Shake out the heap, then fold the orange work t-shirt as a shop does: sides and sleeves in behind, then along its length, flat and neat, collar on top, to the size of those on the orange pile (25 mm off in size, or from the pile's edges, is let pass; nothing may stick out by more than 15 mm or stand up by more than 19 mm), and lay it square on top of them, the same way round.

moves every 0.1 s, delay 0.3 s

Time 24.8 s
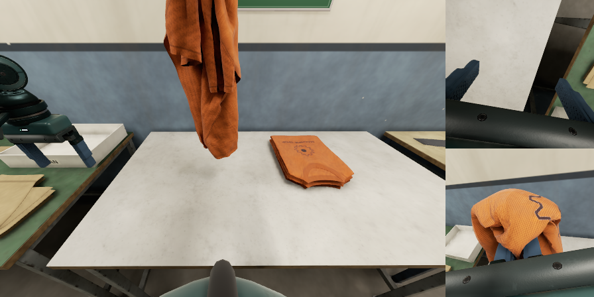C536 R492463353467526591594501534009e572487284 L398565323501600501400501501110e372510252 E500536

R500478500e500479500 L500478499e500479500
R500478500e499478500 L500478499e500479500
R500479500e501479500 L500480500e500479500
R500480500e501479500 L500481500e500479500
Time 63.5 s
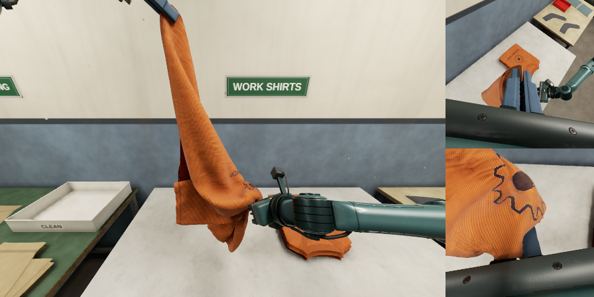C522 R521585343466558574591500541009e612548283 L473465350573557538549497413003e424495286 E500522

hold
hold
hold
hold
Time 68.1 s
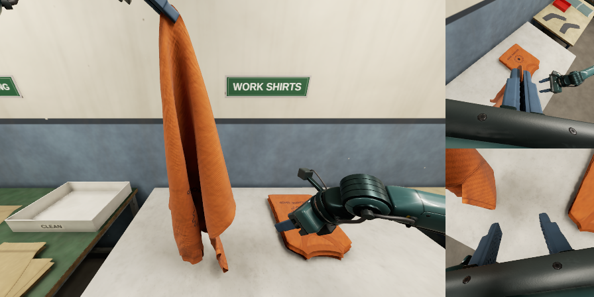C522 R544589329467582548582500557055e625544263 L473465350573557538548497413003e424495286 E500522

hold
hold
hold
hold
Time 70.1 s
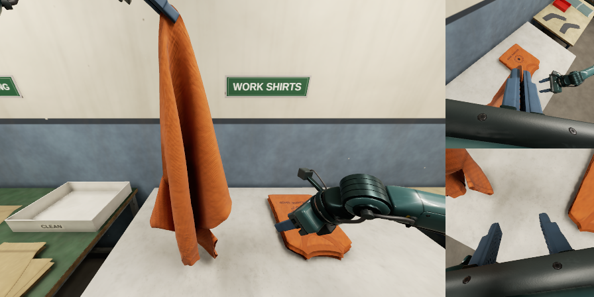C522 R544589329467582548582500557055e625544263 L473465350573557538548497413003e424495286 E500522

hold
hold
hold
hold
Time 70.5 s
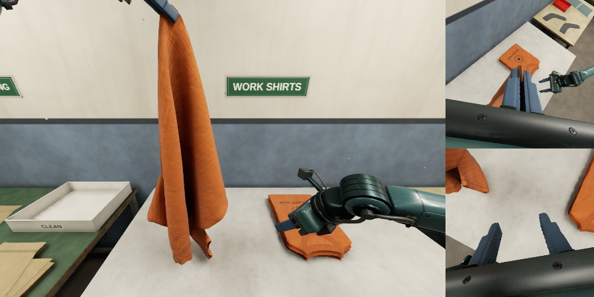C522 R544589329467582548582500557055e625544263 L473465350573557538548497413003e424495286 E500522

hold
hold
hold
hold
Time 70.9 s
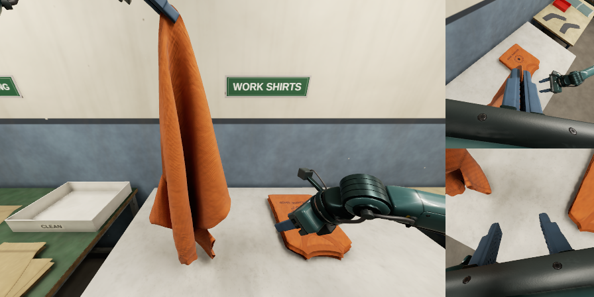C522 R544589329467582548582500557055e625544263 L473465350573557538548497413003e424495286 E500522

hold
hold
hold
hold
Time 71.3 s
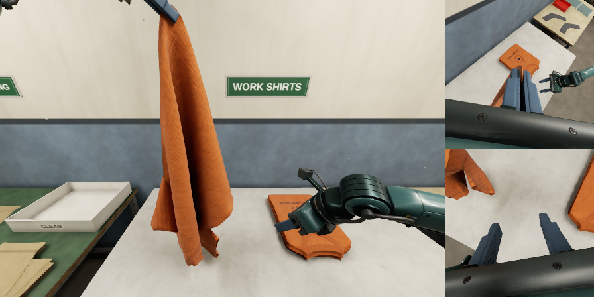C522 R544589329467582548582500557055e625544263 L473465350573557538548497413003e424495286 E500522

hold
hold
hold
hold
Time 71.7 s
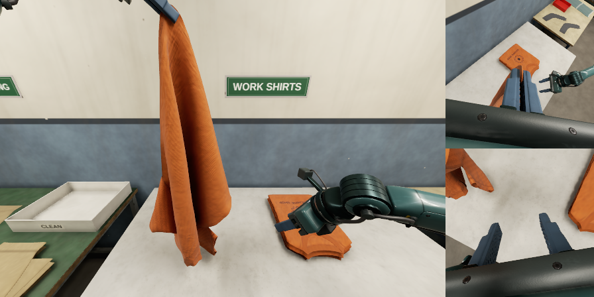C522 R544589329467582548582500557055e625544263 L473465350573557538548497413003e424495286 E500522

hold
hold
hold
hold
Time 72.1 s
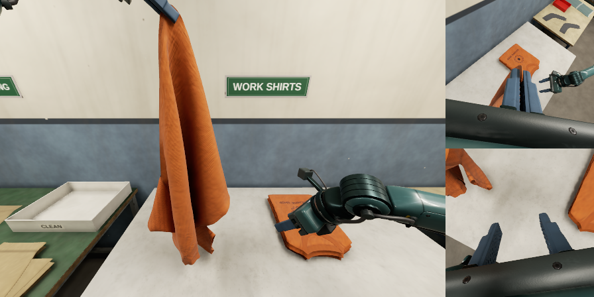C522 R544589329467582548582500557055e625544263 L473465350573557538548497413003e424495286 E500522

hold
hold
hold
hold
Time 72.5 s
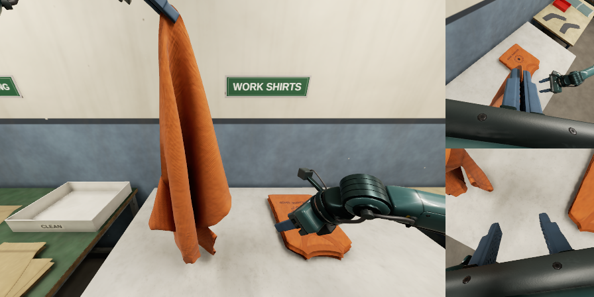C522 R544589329467582548582500557055e625544263 L473465350573557538548497413003e424495286 E500522

hold
L500499500503503501500
L500499500506505503500
L500499500510507505500
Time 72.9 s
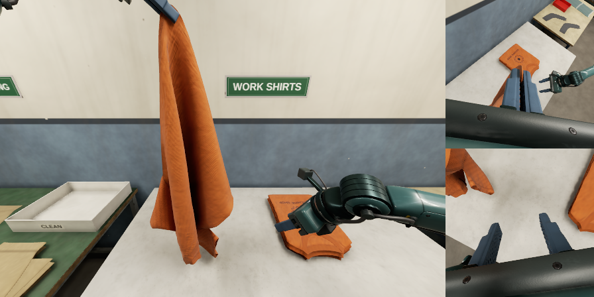C522 R544589329467582548582500557055e625544263 L473465350573557538548497413003e424495286 E500522

L500499499513509506500
L500499500515511506500
L500499500515511506500
L500500500514511507500
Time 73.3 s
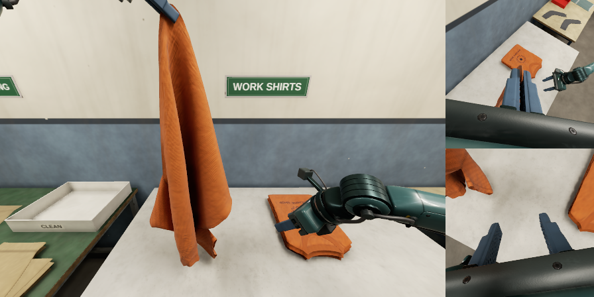C522 R544589329467582548582500557055e625544263 L473465350573557539543506410003e424495286 E500522

L500499500514511507500
L501499500515511506500
L501499500515511506500
L499500500515510507500
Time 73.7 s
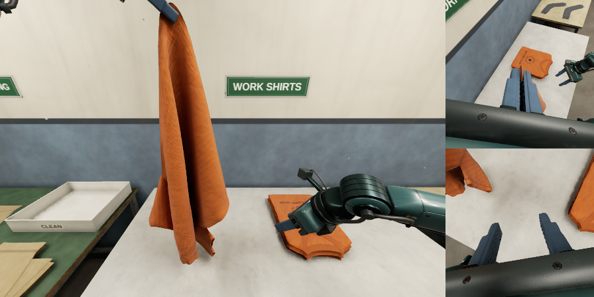C522 R544589329467582548582500557055e625544263 L473465350574555539527529408003e423496287 E500522

L500499500514510507500
L500500500514510507500
L501500500515511507500
L499500500515510507500
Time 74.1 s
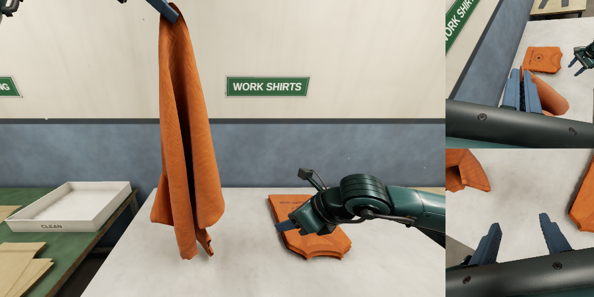C522 R544589329467582548582500557055e625544263 L473465350575553539510550414003e421497287 E500522

L500499500515510507500
L500499499515510507500
L501500499514510507500
L500500500514510507500
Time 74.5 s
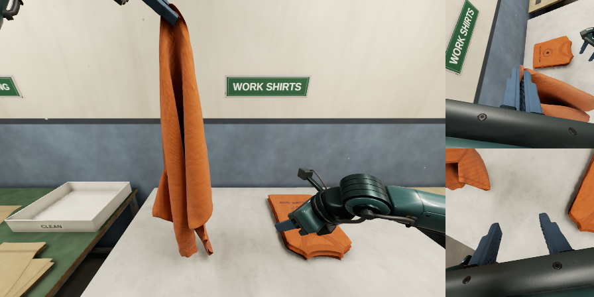C522 R544589329467582548582500557055e625544263 L473465350575552540492567426003e421498288 E500522

L500500500515510507500
L500499500515510507500
L499500500514510506500
L500500500512508505500
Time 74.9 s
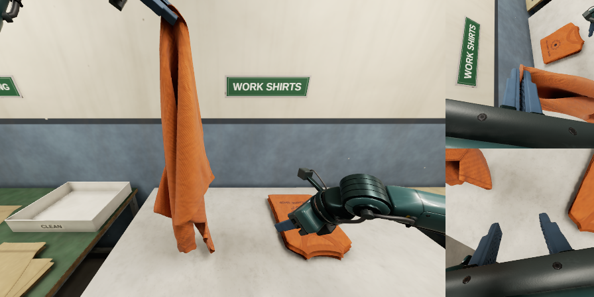C522 R544589329467582548582500557055e625544263 L473465350576551540476579444003e420499288 E500522

L500500500509505504500
L500499499505503503500
hold
hold
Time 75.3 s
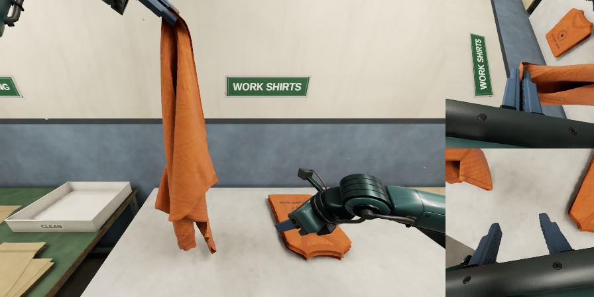C522 R544589329467582548582500557055e625544263 L473465350577550540463586465003e419500289 E500522

L500500500
hold
hold
hold
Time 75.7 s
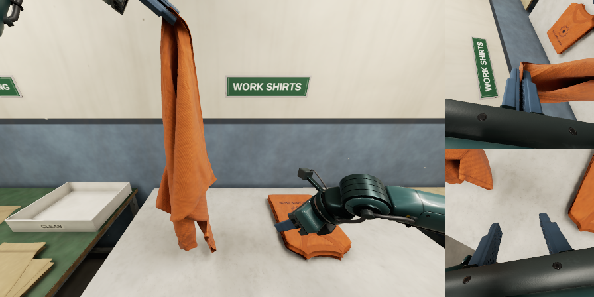C522 R543589329467582548582500557055e625544263 L473465350577550540459586470003e419500289 E500522

hold
L500500500
hold
hold
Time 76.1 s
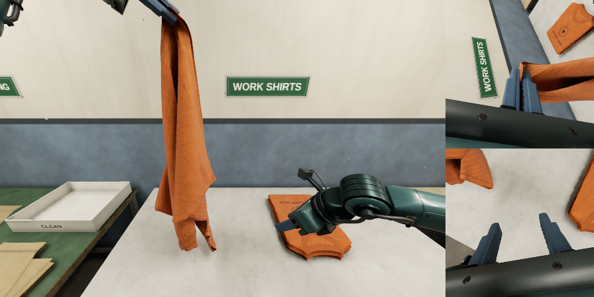C522 R544589329467582548582500557055e625544263 L473465350577550540459586470003e419500289 E500522

hold
hold
hold
hold
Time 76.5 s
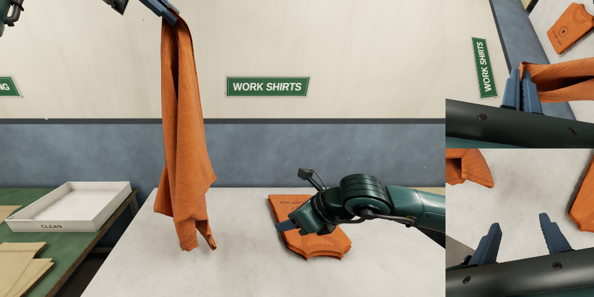C522 R544589329467582548582500557055e625544263 L473465350577550540459586470003e419500289 E500522

hold
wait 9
R500499500499503502500
R500497500497505505500
R499495501496508509500
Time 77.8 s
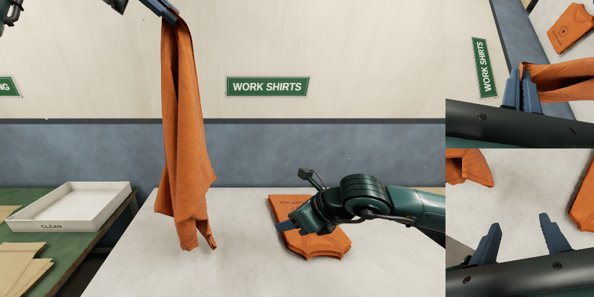C522 R544589329467582548582500557055e625544263 L473465350577550540459586470003e419500289 E500522

R499494501495511512500
R499494501494512513500
R499493501494512513500
R499493502494512513500
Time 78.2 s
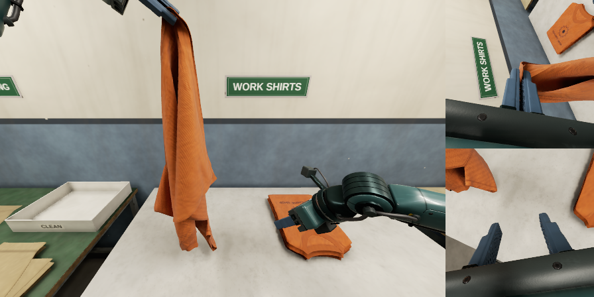C522 R543588329464580547586510549055e626544262 L473465350577550540459586470003e419500289 E500522

R498493502494512513500
R498493502494512513500
R499493502495513513500
R499494502495513514500
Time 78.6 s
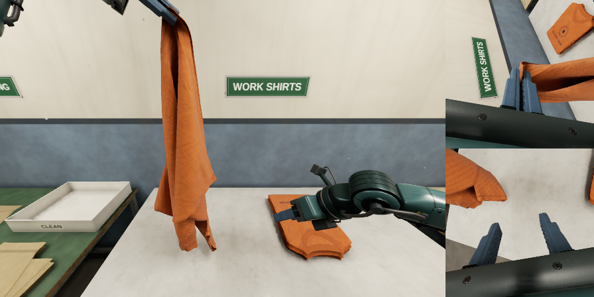C522 R543585330457577547590530532055e627545260 L473465350577550540459586470003e419500289 E500522

R498494502494512513500
R498493502494512513500
R498493503494512513500
R499494503495512513500
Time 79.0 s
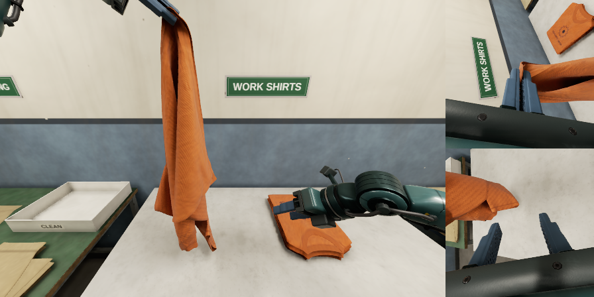C522 R542582331451571550586549513055e628546257 L473465350577550540459586470003e419500289 E500522

R499494503494512513500
R499494502494511513500
R498494503494511514500e500499496
R497494502492509514500e501496496
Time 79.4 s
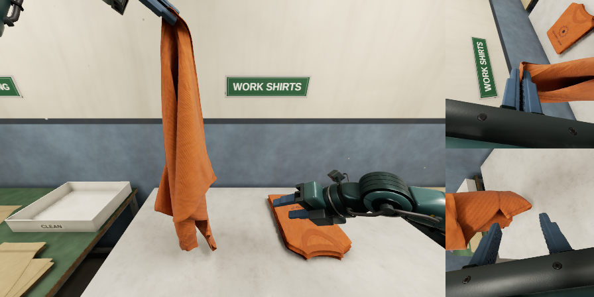C522 R542580332447566553576565494055e628546255 L473465350577550540459586470003e419500289 E500522

R497493502490507514500e500497499
R497494503489506514500e500502501
R497494503489505514500e500502500
R496494503490505514500
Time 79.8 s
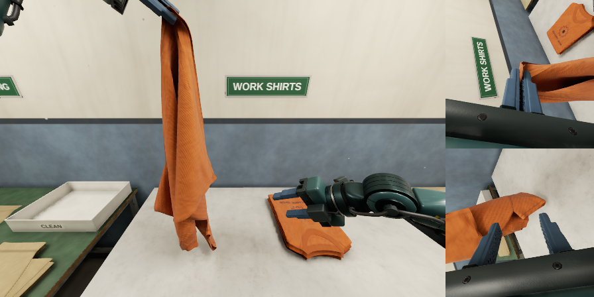C522 R541577333442561555559577477055e629546254 L473464350577550540460586470003e419499289 E500522

R496493503490506514500
R495494503489506514500
R496494504489505514500
R496494504489505515500
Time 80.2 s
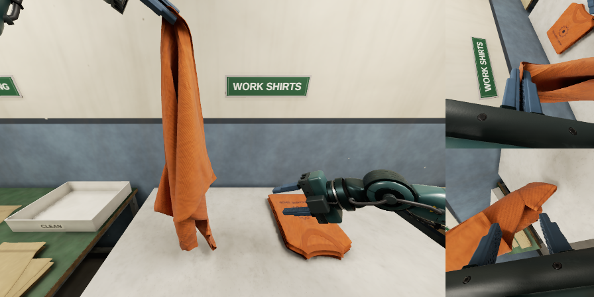C522 R539574334434556551540583461055e629546254 L473464350577550540459586470003e419499288 E500522

R495494504490506515500
R495494504490506514500
R495495504489505514500
R496495504489505514500
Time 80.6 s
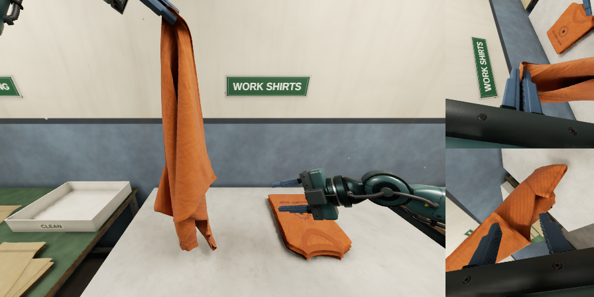C522 R537572336427549548519582446055e629547255 L473464350577550540459586470003e419499288 E500522

R496495504489506514500
R496495503488504513500
R495495503487503513500
R495496503486502512500
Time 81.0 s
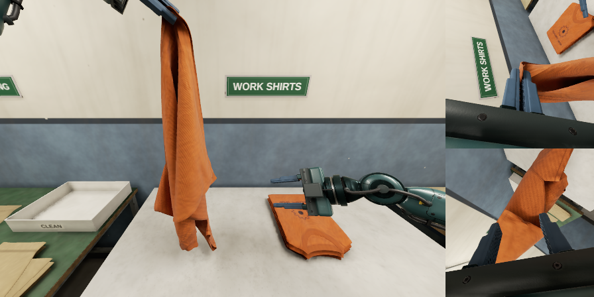C522 R535570337422541547498574433055e628548256 L473464350577550540459586470003e419499288 E500522

R495496503486501512500
R496496502486501512500
R496496502486502512500
R496496503486502512500
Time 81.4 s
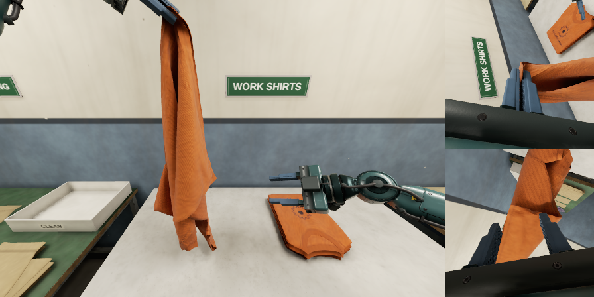C522 R533568339416534543483558420055e628549257 L473464350577550540459586470003e419499288 E500522

R495496503486501512500
R495497503485501512500
R495497503485501512500e498503505
R495496503486502512500e497502506
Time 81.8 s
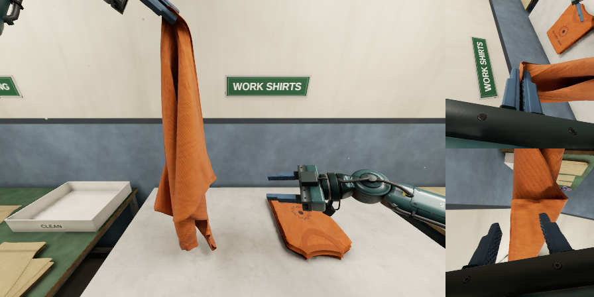C522 R532566340412527539473537411055e627551260 L473464350577550540459586470003e419499289 E500522

R496496503487502512500e498503504
R497498502489501510500
R498499502492501507500
R498499501495501503500
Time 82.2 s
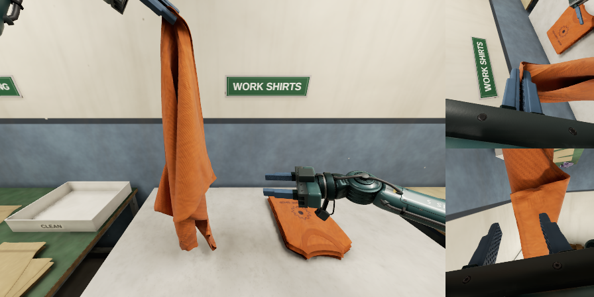C522 R530564341408519535467513407055e626553262 L473464350577550540460586470003e419499288 E500522

hold
R499500499500500500500
hold
hold
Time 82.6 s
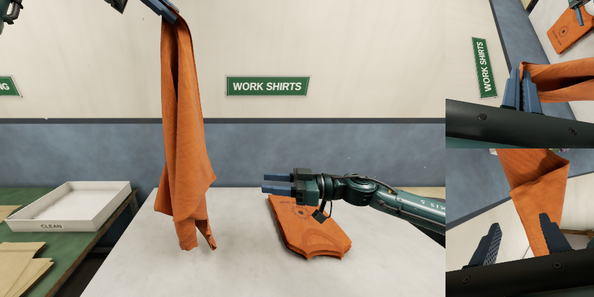C522 R529564342407515535465500406055e625554263 L473464350577550540459586470003e420499288 E500522

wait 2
R500500500500498500500 L500500499501501500500
R500500500500497500500 L500500497502503500500
R500501501500496500500 L499499495503506500500
R500501501500495500500 L499499494504507501500
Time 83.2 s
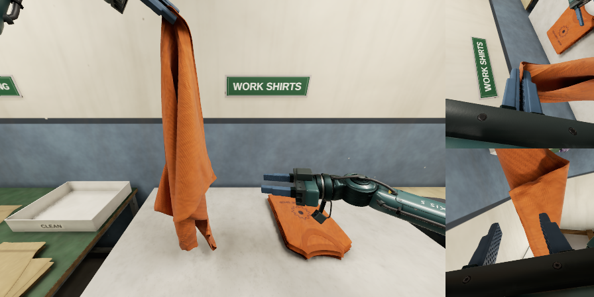C522 R529564341407515535465500406055e625554263 L473464350577550540459586470003e420499288 E500522

R500501501500494500500 L499499494505508501500
R500501500500493500500 L500499494505508501500
R500502500500493500500 L499499493505508501500
R500502501500494499500 L499500493505507501500
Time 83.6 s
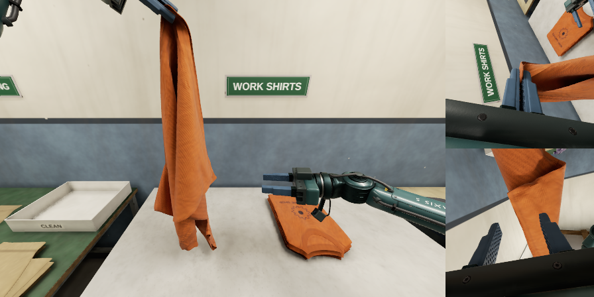C522 R529564342406515530470500405055e624554265 L473464349579549537457587476003e419500289 E500522

R499501501500494499500 L499500493505507501500
R499501500500494500500 L499500494505508501500
R500501500500494500500 L500500494505508501500
R501502500500494500500 L500500493505508501500
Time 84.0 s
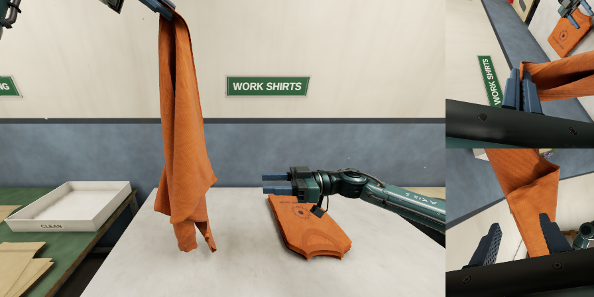C522 R529565342403515521479500402055e623555268 L473464346582548531454588487003e418501289 E500522

R500501501501494499500 L499500493504508501500
R499502500500494499500 L498499493504508501500
R500501501500494500500 L499499493505508501500
R501502501500494500500 L500500493505507501500
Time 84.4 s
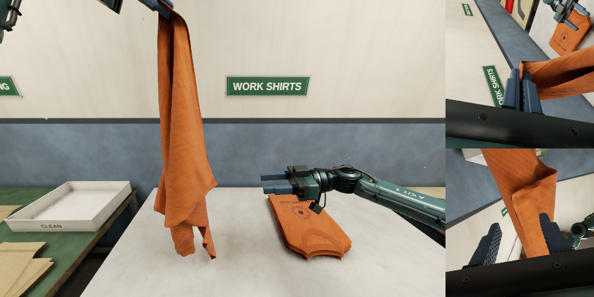C522 R529565342402516512488500401055e621556271 L473464343585547525452588499003e418502290 E500522

R500502500500494500500 L500500494505507501500
R500502500500494499500 L499500494505508501500
R500501500500493499500 L499500493505508501500
R500501501500493500500 L499500493505508501500
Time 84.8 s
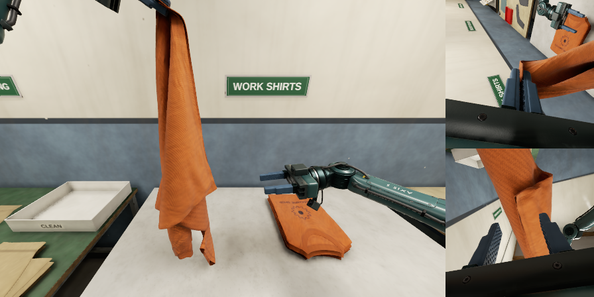C522 R529566343401516504496500400055e618557275 L472464341587546519451587510003e418502290 E500522

R500501501500494500500 L498500493505508501500
R500502501500495500500 L498499494504507501500
R500501500500495499500 L499500495504506501500
R500501500500496500500 L500500496503505500500
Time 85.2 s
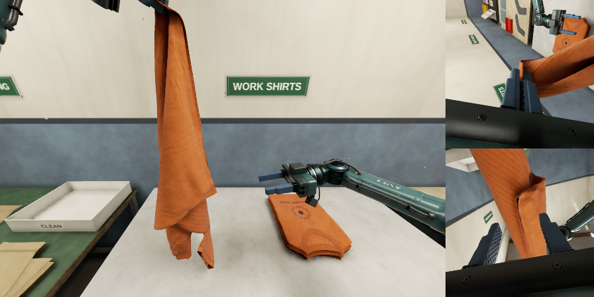C522 R529566343402517494506500400055e615557278 L472464338588546513452585521003e419501290 E500522

L500500498
hold
hold
hold
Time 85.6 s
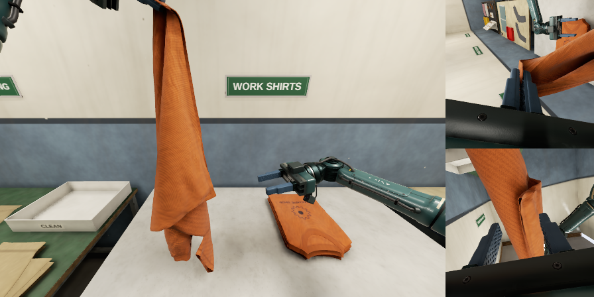C522 R529567343402517487513500401055e613558281 L471464336588547507454583530003e420501290 E500522

hold
hold
hold
hold
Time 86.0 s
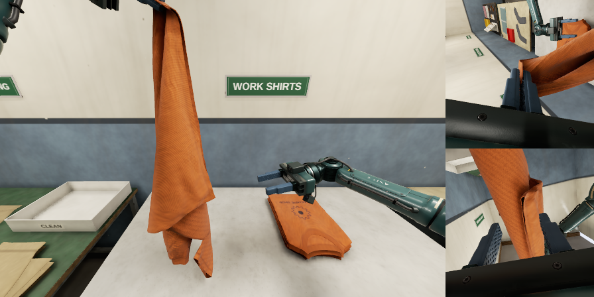C522 R529567343402517487513500401055e613558282 L471464336588546507454583530003e420501290 E500522

hold
hold
hold
hold
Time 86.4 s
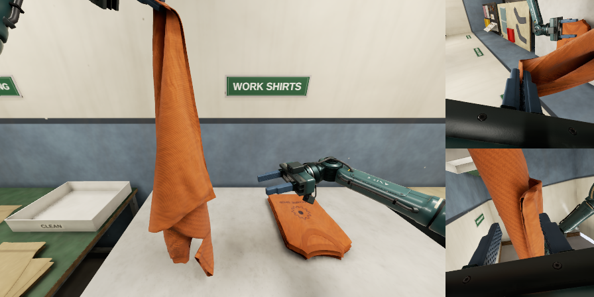C522 R529567343402517487513500401055e613558282 L471464336588546507454583530003e420501290 E500522

hold
hold
hold
hold
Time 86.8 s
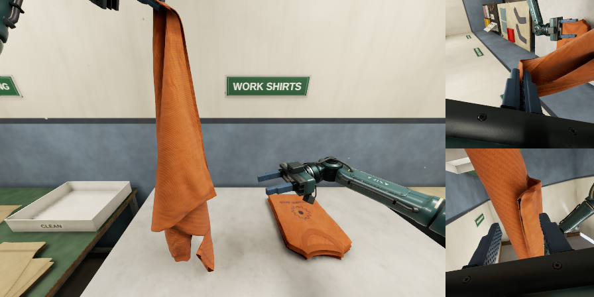C522 R529567343402517487513500401055e613558282 L471464336588546507454583530003e420501290 E500522

hold
hold
hold
hold
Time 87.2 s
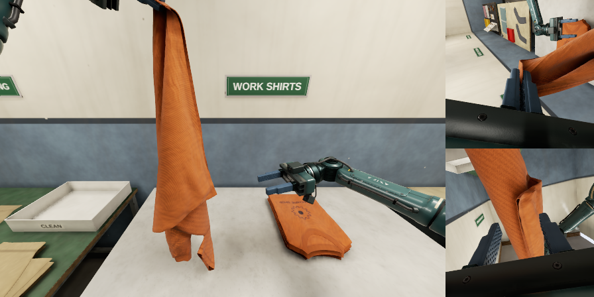C522 R529567343402517487513500401055e613558282 L471464336588546507454583530003e420501290 E500522

hold
hold
hold
hold
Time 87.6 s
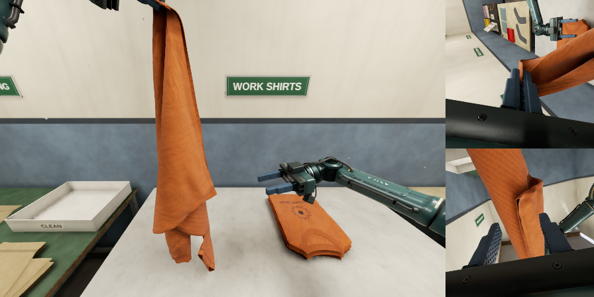C522 R529567343402517487513500401055e613558282 L471464336588546507454583530003e420501290 E500522

hold
hold
hold
R494500499500499499500
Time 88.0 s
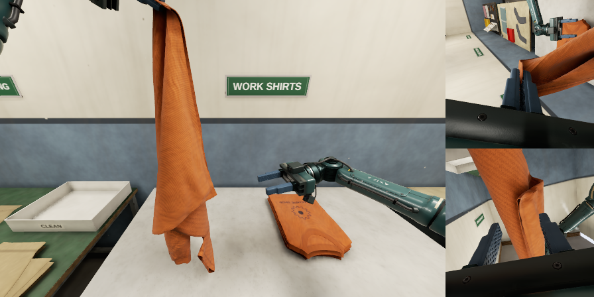C522 R529567343402517487513500401055e613558282 L471464336588546507454583530003e420501290 E500522

R488501499500499498500
R479501498501498498500
R473501497501498497497
R470502497501498497500e488495513
R471502498500498497500
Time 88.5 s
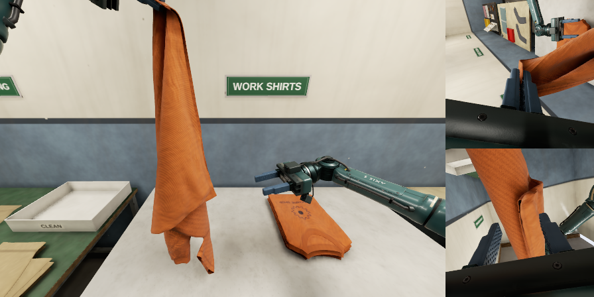C522 R526567343403519486514500401055e612558283 L471464336588546507454583530003e420501290 E500522

R472502498500498497500
R471501497501497497497
R471502497501497497500
R472502497500498497500
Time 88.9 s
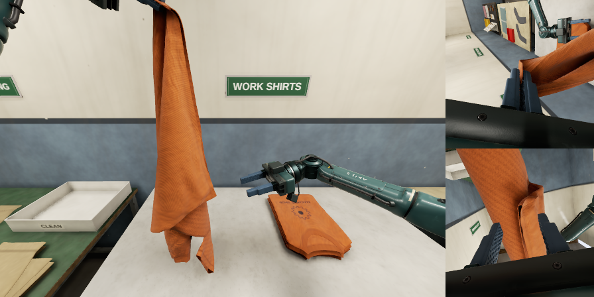C522 R513568342404523483518500402052e607556287 L471464336588546507454583530003e420501290 E500522

R477501498500499498500
R483500499501499498500
R491500500
R497500500
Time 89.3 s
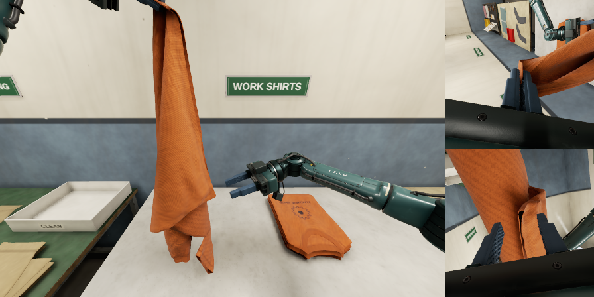C522 R502569341406527480521500402049e601556293 L471464336588546507454583530003e420501290 E500522

hold
hold
hold
R492502497500500500496
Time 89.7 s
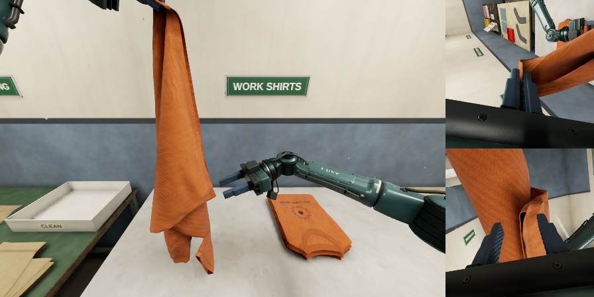C522 R498569341406528479522500402049e598555295 L471464336588546507454583530003e420501290 E500522

R484505495499500501493
R480506493
R480506493500500500496e492500505
R480506493500500500500e492498505
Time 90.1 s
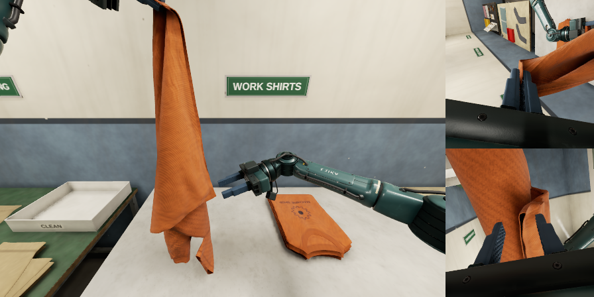C522 R496569340406528479522500402042e598555295 L471464336588546507454583530003e420501290 E500522

R482505494e491502505 L500500499
R488503496e494503503
Re498501501
hold
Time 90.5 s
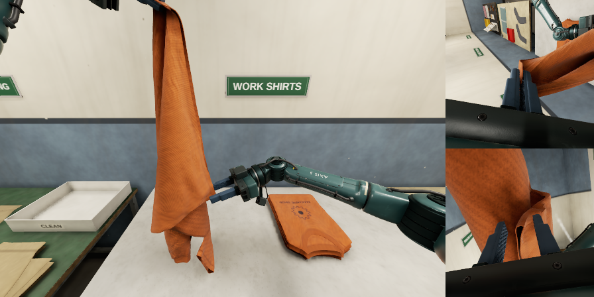C522 R488572338406527479522500402038e594556297 L471464336588546507454583530003e420501290 E500522

hold
hold
R500500500500500500462
hold
